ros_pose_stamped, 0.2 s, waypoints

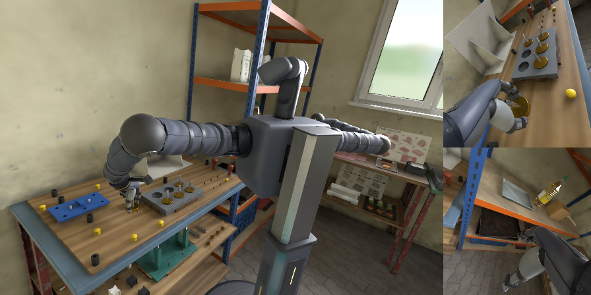R 390 -430 230, 0 0 -100, 100 5 0, 96, tips 15 -12 123, 21 106 124, 4 106 125, -13 107 122, -28 104 102. L 232 500 81, 0 0 -100, -91 43 0, 43, tips 16 -17 124, 24 -75 126, 6 -75 125, -10 -41 58, -21 -40 52. Base. Camera -585 569 632, 84 -44 -33, -42 -90 12
right_pose: {position: {x: 0.3903, y: -0.4304, z: 0.2300}, orientation: {x: 0.691, y: 0.723, z: 0.002, w: 0.002}}
right_gripper: {position: 0.0960}
right_thumb: {thumb_x: 0.0150, thumb_y: -0.0120, thumb_z: 0.1231}
right_index: {index_x: 0.0211, index_y: 0.1056, index_z: 0.1242}
right_middle: {middle_x: 0.0040, middle_y: 0.1063, middle_z: 0.1253}
right_ring: {ring_x: -0.0125, ring_y: 0.1067, ring_z: 0.1216}
right_little: {little_x: -0.0281, little_y: 0.1044, little_z: 0.1022}
left_pose: {position: {x: 0.2316, y: 0.4999, z: 0.0812}, orientation: {x: -0.536, y: 0.844, z: 0.000, w: 0.002}}
left_gripper: {position: 0.0429}
left_thumb: {thumb_x: 0.0155, thumb_y: -0.0175, thumb_z: 0.1244}
left_index: {index_x: 0.0241, index_y: -0.0754, index_z: 0.1257}
left_middle: {middle_x: 0.0063, middle_y: -0.0754, middle_z: 0.1255}
left_ring: {ring_x: -0.0096, ring_y: -0.0405, ring_z: 0.0577}
left_little: {little_x: -0.0214, little_y: -0.0403, little_z: 0.0523}
base: {forward: 0.0000, left: 0.0000, turn_left: 0.000}

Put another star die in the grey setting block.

right_pose: {position: {x: 0.3908, y: -0.4305, z: 0.2295}, orientation: {x: 0.691, y: 0.723, z: 0.002, w: 0.001}}
left_pose: {position: {x: 0.2662, y: 0.4662, z: 0.0912}, orientation: {x: -0.476, y: 0.880, z: 0.000, w: 0.002}}
left_gripper: {position: 0.0285}
left_thumb: {thumb_x: 0.0163, thumb_y: -0.0363, thumb_z: 0.1212}
left_index: {index_x: 0.0229, index_y: -0.0658, index_z: 0.1242}
left_middle: {middle_x: 0.0061, middle_y: -0.0657, middle_z: 0.1230}
left_ring: {ring_x: -0.0106, ring_y: -0.0415, ring_z: 0.0567}
left_little: {little_x: -0.0211, little_y: -0.0405, little_z: 0.0520}
